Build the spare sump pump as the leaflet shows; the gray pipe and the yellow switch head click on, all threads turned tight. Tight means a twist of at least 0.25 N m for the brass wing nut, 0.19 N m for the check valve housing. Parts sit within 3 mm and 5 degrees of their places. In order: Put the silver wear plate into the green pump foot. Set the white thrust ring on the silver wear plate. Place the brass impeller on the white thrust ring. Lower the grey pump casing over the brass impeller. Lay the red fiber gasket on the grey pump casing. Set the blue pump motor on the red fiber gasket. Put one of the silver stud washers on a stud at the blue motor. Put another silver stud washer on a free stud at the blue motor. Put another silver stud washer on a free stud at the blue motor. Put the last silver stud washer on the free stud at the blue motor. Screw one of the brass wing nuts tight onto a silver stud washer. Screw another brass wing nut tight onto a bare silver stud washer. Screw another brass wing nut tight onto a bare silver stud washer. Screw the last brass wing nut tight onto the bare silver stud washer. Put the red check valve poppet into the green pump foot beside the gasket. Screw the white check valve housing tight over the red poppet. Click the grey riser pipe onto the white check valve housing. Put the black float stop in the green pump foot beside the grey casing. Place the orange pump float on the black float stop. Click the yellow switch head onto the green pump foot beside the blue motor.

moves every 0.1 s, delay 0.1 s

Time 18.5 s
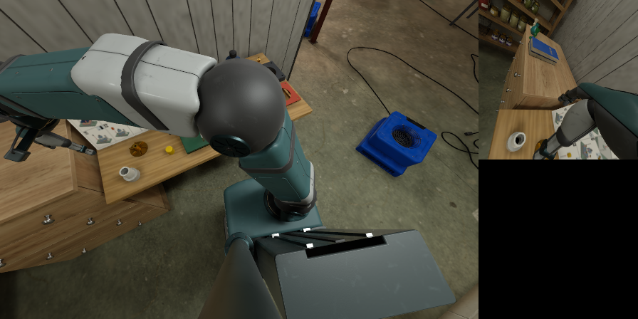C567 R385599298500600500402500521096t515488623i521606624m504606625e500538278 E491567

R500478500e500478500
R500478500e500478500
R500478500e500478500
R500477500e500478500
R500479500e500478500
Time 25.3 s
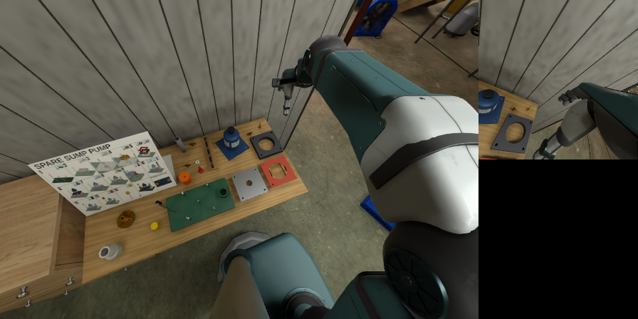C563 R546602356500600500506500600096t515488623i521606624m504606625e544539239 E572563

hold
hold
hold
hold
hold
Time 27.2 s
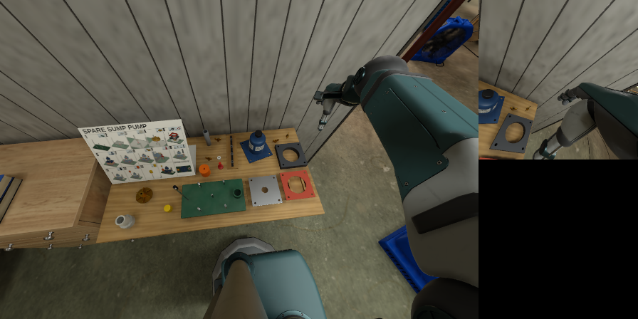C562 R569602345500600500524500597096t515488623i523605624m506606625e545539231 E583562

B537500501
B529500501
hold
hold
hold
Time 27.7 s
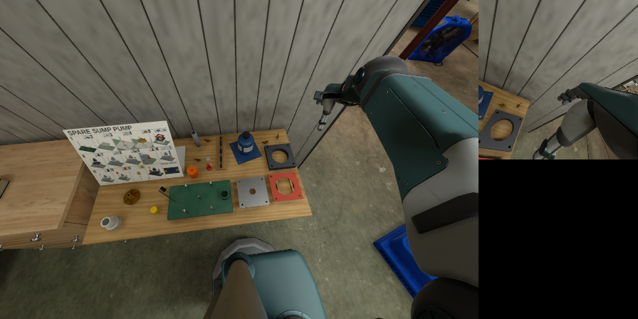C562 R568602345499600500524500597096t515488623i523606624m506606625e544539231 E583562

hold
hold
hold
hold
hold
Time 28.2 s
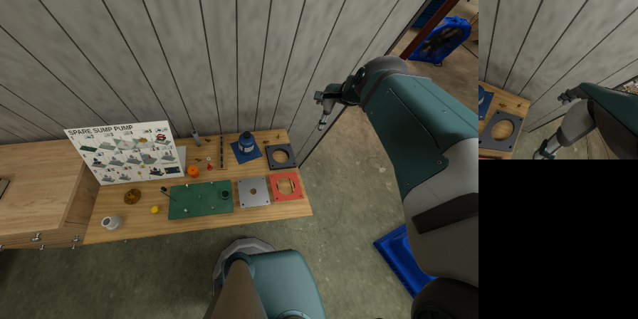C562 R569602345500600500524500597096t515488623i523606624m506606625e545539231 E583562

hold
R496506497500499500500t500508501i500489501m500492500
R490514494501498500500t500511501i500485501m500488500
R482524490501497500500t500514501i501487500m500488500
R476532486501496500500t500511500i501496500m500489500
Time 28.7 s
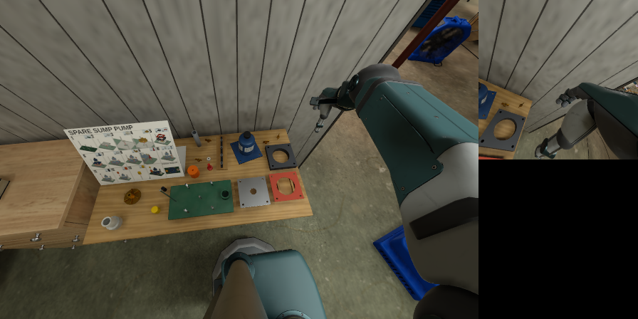C562 R566606343500600501523499597082t515497624i523593626m506597625e544538230 E583562

R471539484502495500500t500505500i500497500m500495500
R469543483502495500500t500501500i500499500m501500500
R468543482502494500500t500508500i500494500m500497500
R467544482502494500500t500501500i500499500m500499500
R467544482502494500500t500510500i500495500m500494500
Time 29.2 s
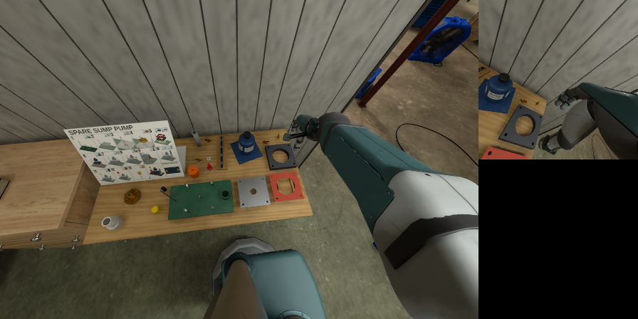C562 R551627335501600504514496599065t515508625i524587625m506589625e540536226 E583562

R467544482502494500500t500498500i500501500m500499500
R467544482502494500500t500497500i500502500
R467544482501493500500
R468544483501493500500
R469545483502494500500
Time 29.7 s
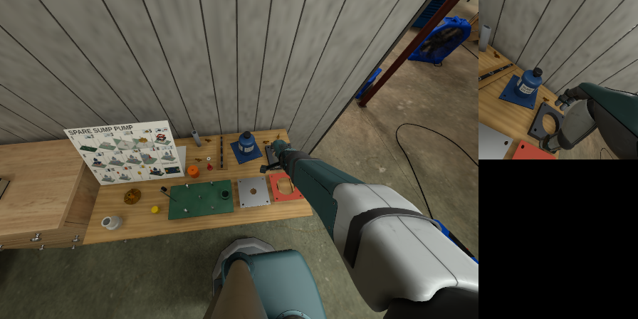C562 R535649326500600507502493600066t515506625i524588625m506588625e537538229 E583562

R470546484502494500500
R470546484502494500500
R472544485501494500500
R475541486501495500500
R481531490501496500500
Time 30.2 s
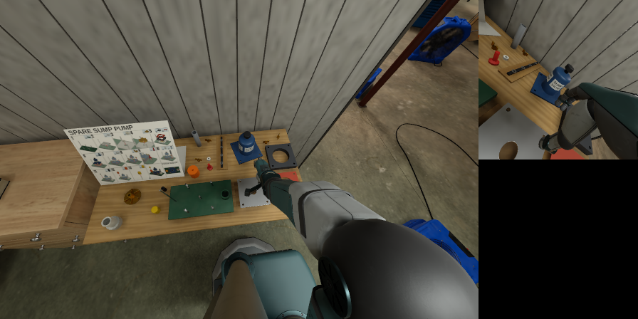C562 R521673318499599510491490599067t515506625i524588625m506588625e532545241 E583562

R487521493501497500500
R493510496
R497504498
hold
hold
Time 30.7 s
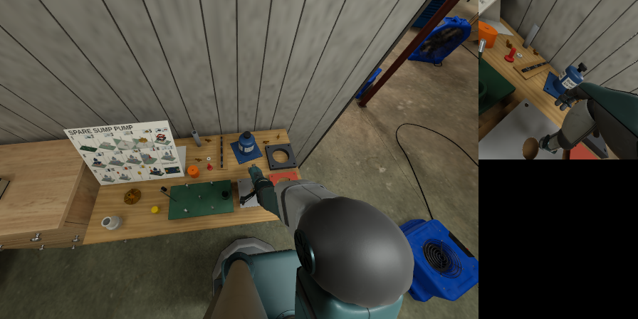C562 R516681316499599511488489599067t515506625i524588625m506588625e528550248 E583562

R500506501
R500513502500501501500
R500521502
R500524502500501501500
R500522501
R500517501
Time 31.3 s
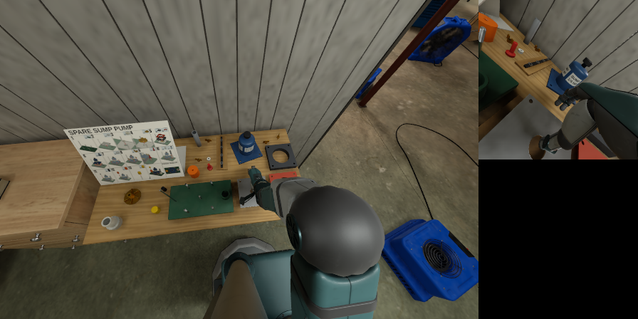C562 R516688317498599511489489599067t515506625i524588625m506588625e528556254 E583562

R500509500
hold
R500501499
Rt500505500i500495500m500495500
hold
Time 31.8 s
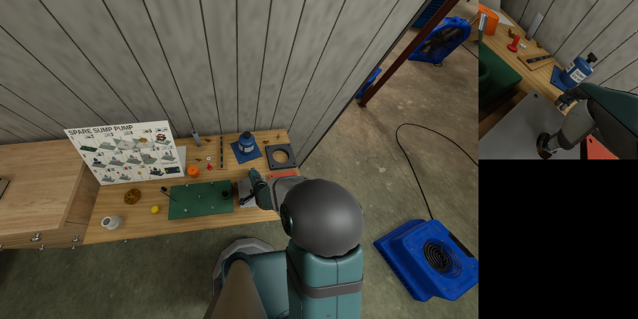C562 R516692317498599511489489599066t515506624i524588625m506588625e527559257 E583562

Ri500495500m500495500
Rt500505500i500495500m500495500
Ri500495500m500495500
Rt500505500i500495500m500495500
Rt500505500i500495500m500501500
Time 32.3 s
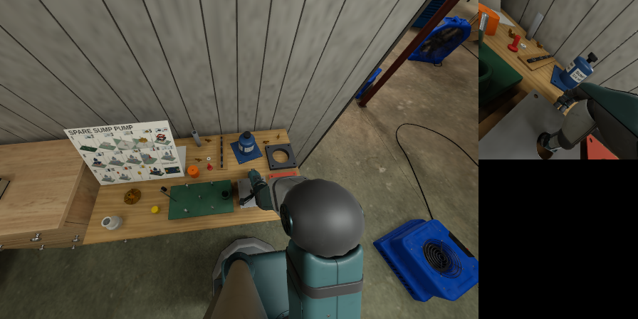C562 R516693317498599511489489599055t515510624i524579625m506580625e527559257 E583562

Rt501500500i500495500
Rt501507500i500497500m500496499
Rt501520498i499492499m500489498
Rt502533494i498486497m499484496
Rt503535492i498484496m499484495
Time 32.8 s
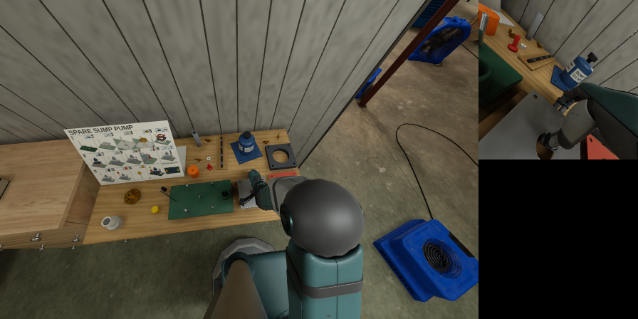C562 R516693317498599511489489599050t515512624i524577626m507577625e527559257 E583562

Rt503536491i498482496m499483495
hold
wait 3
R501492501
R501483500
R503469497500500499500
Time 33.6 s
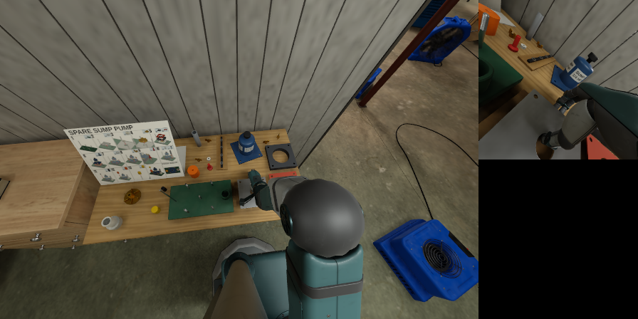C562 R516692316498599511489489599049t515512624i523576625m506576625e527559256 E583562

R506457491
R511452487500500498500
R513457483499499497500
R512469484499499497500
R510480488499500498500
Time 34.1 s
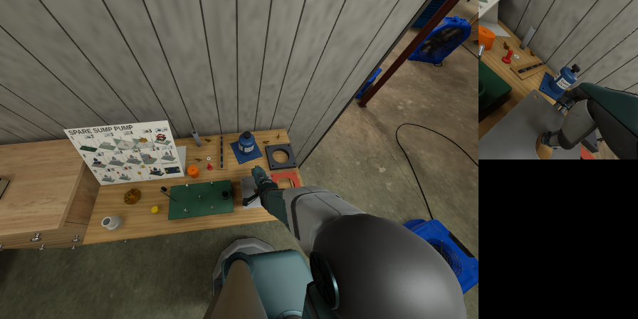C562 R520673312500599512489488599048t515512624i523576625m506576625e530544241 E583562

R506490493t501536491
R503496497498500499500
hold
hold
R500498500 B499500500
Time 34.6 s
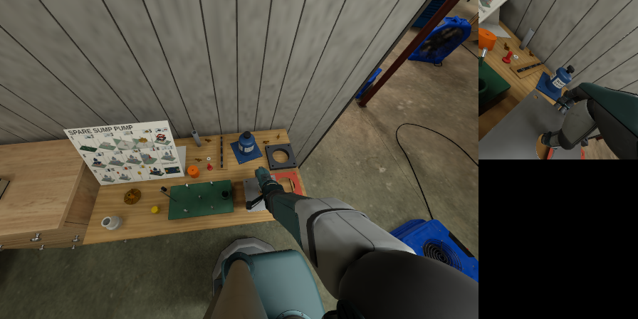C562 R523668309502599511488489599048t514513624i523576625m506576625e532541235 E583562

B493500500
B482500500
B468500500
B455500500
B445500499
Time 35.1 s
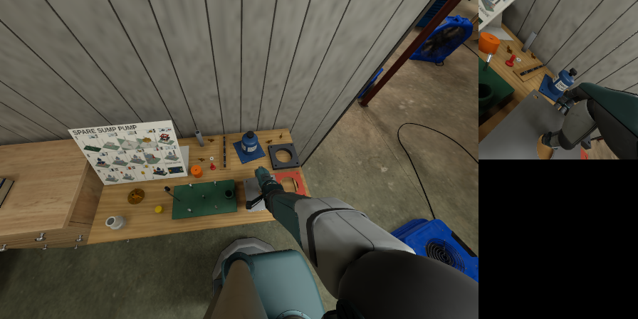C562 R522668309502599511488489599048t514513624i523576625m506576625e531541235 E583562

B438500499
B434500499
B434500500
B437500500
B443500500
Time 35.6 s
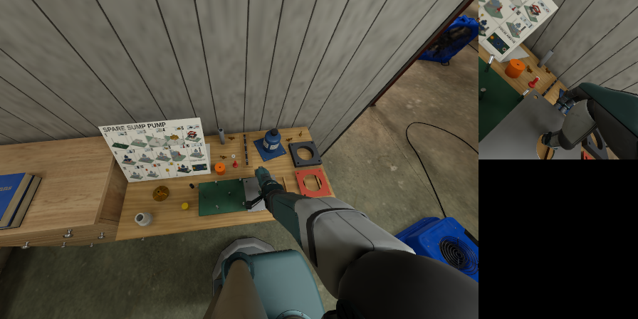C562 R523668309502599511488489599048t514513624i523576625m506576625e532541235 E583562

B452500499
B463500499
B476500500
B489500500
hold
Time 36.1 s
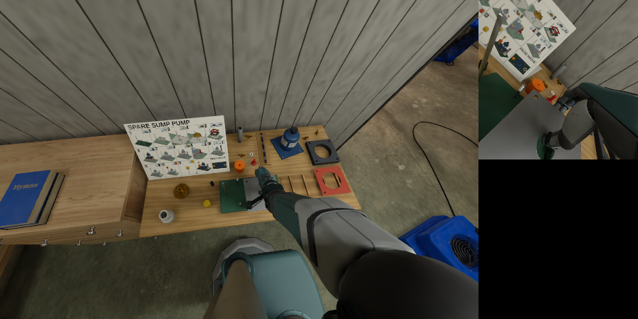C562 R523668309503599511488489599048t514513624i523576625m506576625e533541235 E583562

hold
hold
hold
hold
hold
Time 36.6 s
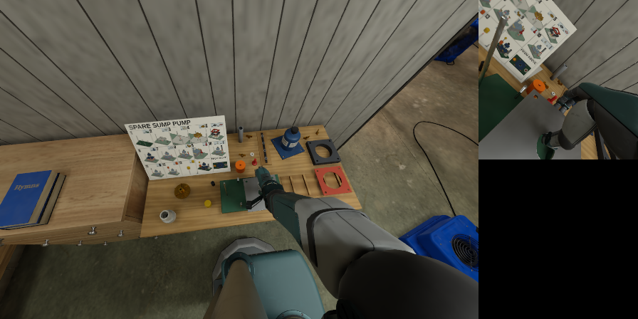C562 R523668309502599511488489599048t514513624i523576625m506576625e532541235 E583562

R499501500499500500500
R498504500
R498506500498500500500
R498506500
hold
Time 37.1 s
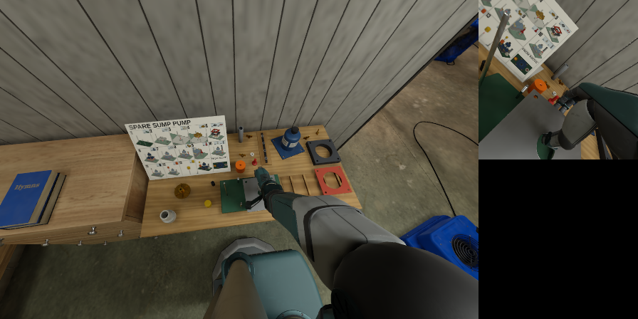C562 R522670309502599511488490599048t514513624i523576625m506576625e532542236 E583562

hold
hold
hold
hold
R495499504499500501500
R490499508499500502500
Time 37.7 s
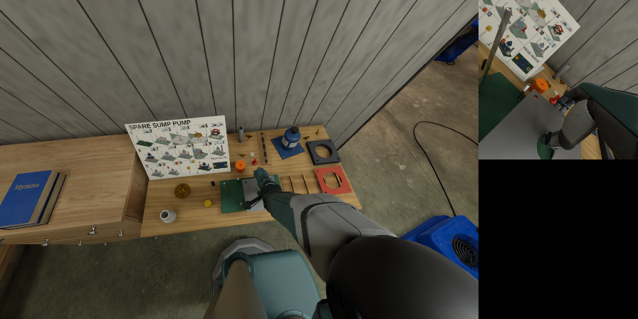C562 R522671309502599510488490599048t514513624i523576625m506576625e531542238 E583562

R485500512499501503500
R483501513499501504500
R485502512499501504500
R490503507
R495501503
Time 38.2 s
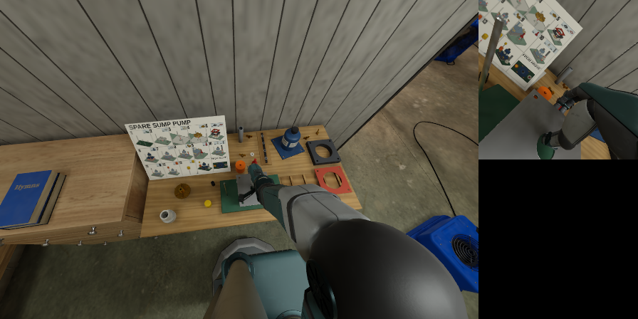C562 R514673315496599510490490599048t514513624i523576625m506576625e529545241 E583562

hold
hold
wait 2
R499499499499501501500
R499500499
R500502499499500500500
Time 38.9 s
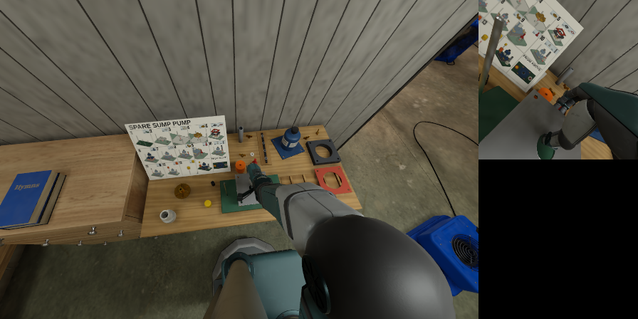C562 R513674316495599510490490599048t514513624i523576625m506577625e528546242 E583562

R500502500
R500502500
R500501500
R500501499
R500501499
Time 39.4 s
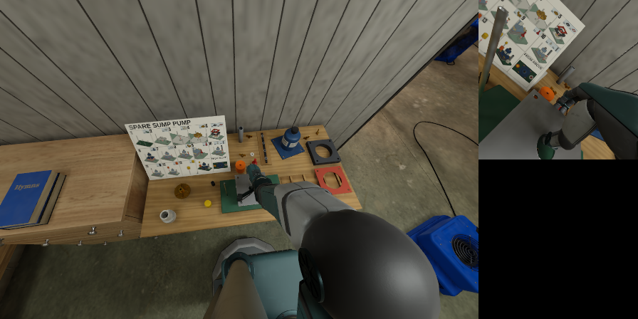C562 R513676316495599510490490599048t514513624i523576625m506577625e528547244 E583562

R500501499
R500501499
R500501499
R500501499
R500501500t504536491m500483495
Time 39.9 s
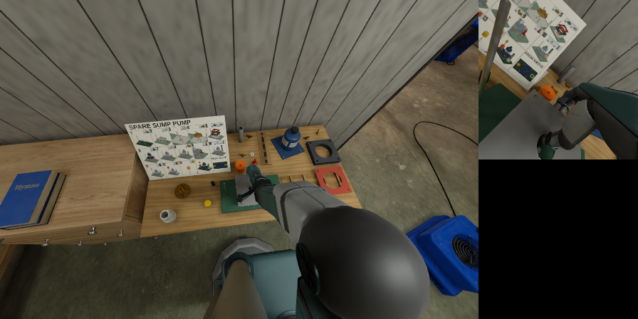C562 R513677315495599510490490599048t514513624i523576625m506577625e528548245 E583562

hold
hold
hold
hold
hold
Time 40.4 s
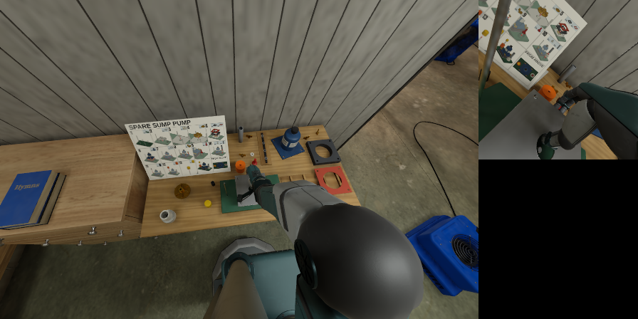C562 R513678316495599510490490599048t514513624i523576625m506576625e528548246 E583562

R500500499
R500501499
hold
hold
hold
R500500499500500500500t501519497i499491498m500491498
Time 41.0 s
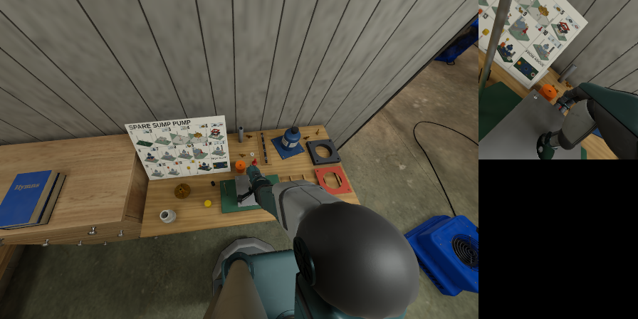C562 R513679315495599510490490599048t514513624i523576625m506576625e527549246 E583562

Rt501500500i500499500m500499500
Rt500498500i500502500m500502500
Rt500497500i500504500m500504500
Ri500505500m500505500
R500500500t500499500i500504500
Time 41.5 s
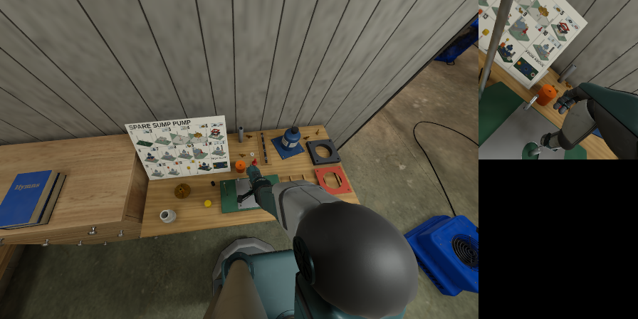C562 R513679316495599510490490599053t515510624i523578625m506578625e527549247 E583562

Rt501502500
hold
hold
Rt500501500
Rt500501500
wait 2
R500493500t500512500i500489500m500489500
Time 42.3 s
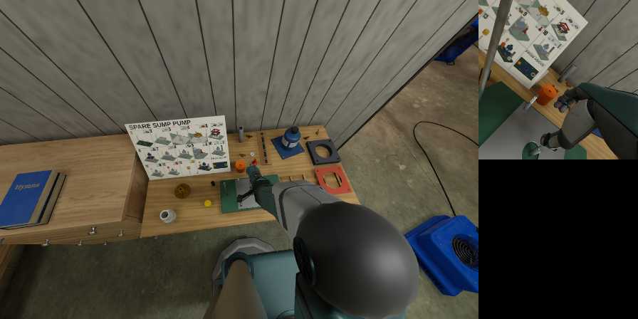C562 R513679316495599510490490599056t515511624i523582625m506582625e527549247 E583562

R502486501
R506477506500501500500t500504500i500499500m500499500
R510473513500503500500t501514497i500494499m500495498
R516475521499504500500t500502500i500498500m500498500
R522482528499505500500t501513497i500491498m500491498
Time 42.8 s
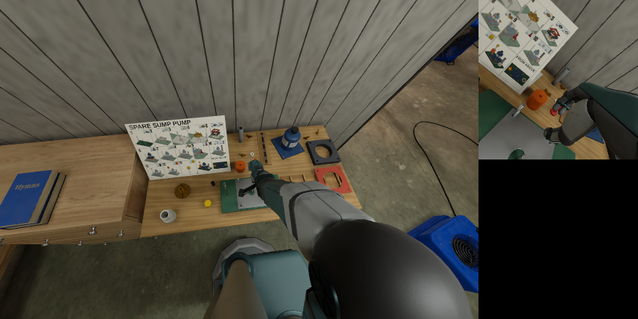C562 R516669319496599510493490599032t516525623i523572625m506572624e529545241 E583562

R527490534499506499500t499497501i500499500m500499501
R529497536499506499500t500508499i500496500m500497500
R527504532500505499500t499494501i500503501m500502501
R521509524500504500500t500495501
R513513514
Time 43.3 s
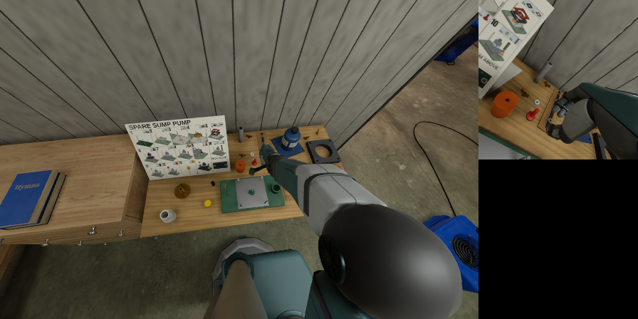C562 R529667335497600508502492600026t515528623i523569625m506569625e534548246 E583562

R507514506
R503509502
R501503500
hold
R500500499500500500500
